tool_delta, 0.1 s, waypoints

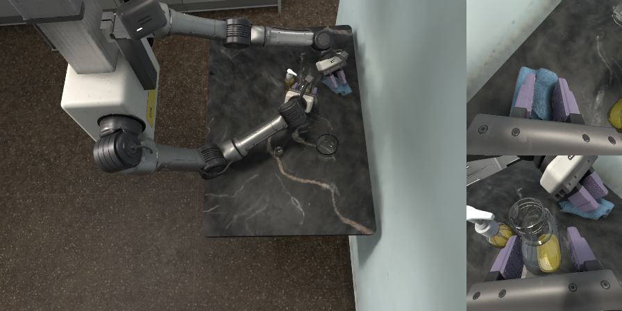R 114 1371 822, 31 50 80, 93 0 -36, 62. L 248 1428 884, 36 57 -74, -90 1 -44, 27. Base. Camera 1464, -10 92 38, 99 11 0

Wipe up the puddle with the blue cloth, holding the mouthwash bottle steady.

R500499500500501500506 L500499500500500500516 B500500500
